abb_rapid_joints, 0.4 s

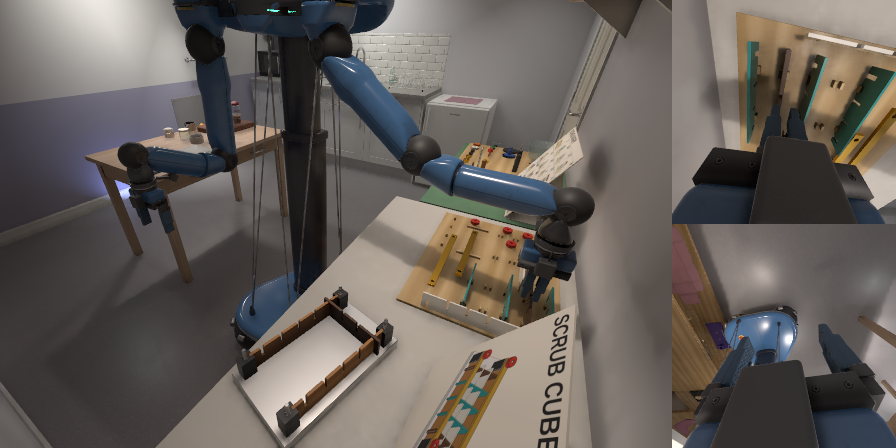R joints 4 -4 119 0 -115 -4, 395 -240 880, 0 0 -100, 0 -100 0, 94. L joints 75 47 45 0 -91 -80, 234 803 897, 0 1 -100, -9 -100 -1, 13. Torso joints 701. Base. Camera 899 621 1400, -77 -36 -53, -43 90 1
T_ROB_R: MoveAbsJ [3.9,-3.9,119.2,-0.1,-115.2,-3.9], vmax, fine, tool0;
T_ROB_R: g_MoveTo 94.0;
T_ROB_L: MoveAbsJ [75.3,46.9,44.9,-0.1,-91.4,-80.4], vmax, fine, tool0;
T_ROB_L: g_MoveTo 12.8;
Set_torso [701.3];
Set_base [0.0,0.0,0.0];

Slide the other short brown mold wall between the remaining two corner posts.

T_ROB_R: MoveAbsJ [4.2,-4.0,119.3,0.1,-115.1,-4.2], vmax, fine, tool0;
T_ROB_L: MoveAbsJ [75.3,46.3,46.4,-0.1,-92.2,-80.4], vmax, fine, tool0;
Set_base [0.3,1.4,0.0];
